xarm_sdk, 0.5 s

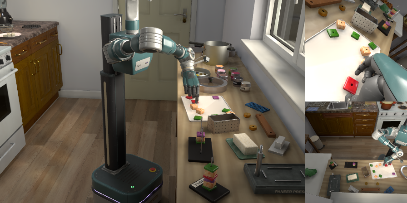R 471 -38 887, 8 8 -99, 64 -76 -1, 30, tips 15 15 125, 15 78 125, 6 44 74, -10 40 66, -21 39 60. Base. Camera 1142 -1424 1500, -51 77 -38, 83 56 1
arm.set_servo_cartesian([471.1, -37.8, 886.8, -179.5, -6.1, 40.0])
arm.set_gripper_position(268)
arm.move_thumb(15.1, 15.3, 124.6)
arm.move_index(14.9, 77.5, 125.1)
arm.move_middle(6.2, 43.6, 74.0)
arm.move_ring(-9.9, 40.0, 65.8)
arm.move_little(-21.4, 39.3, 59.8)
base.move(0.0, 0.0, 0.0)

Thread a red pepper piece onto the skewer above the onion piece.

arm.set_servo_cartesian([471.2, -36.8, 875.7, -179.4, -6.1, 40.3])
arm.set_gripper_position(243)
arm.move_thumb(14.9, 18.7, 124.6)
arm.move_index(14.8, 74.9, 125.6)
arm.move_middle(6.1, 43.6, 74.0)
arm.move_ring(-9.9, 39.4, 66.1)
arm.move_little(-21.0, 39.6, 59.4)
base.move(0.0, -0.1, 0.0)
